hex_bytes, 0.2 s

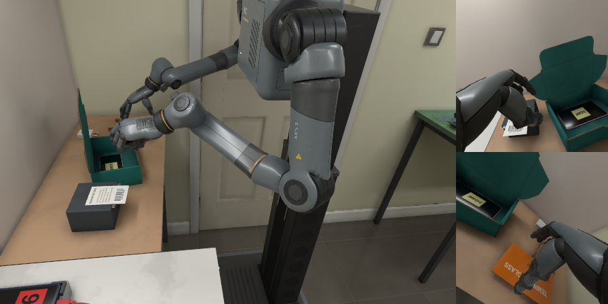R -321 543 1079, 0 100 0, -97 0 -22, 96, tips 17 -13 122, 29 104 124, 6 107 125, -18 107 121. L -258 444 713, -43 86 26, 86 31 40, 26, tips 17 -17 123, 26 -75 125, 6 -44 75, -13 -40 67. Base. Camera 626, 3 53 85, 100 -6 0

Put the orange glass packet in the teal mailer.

7367A985080C7E982D0008008008008008008008008008008008008007EE7EA7948767F2871BAD800800800800800800800800800800800800800800800
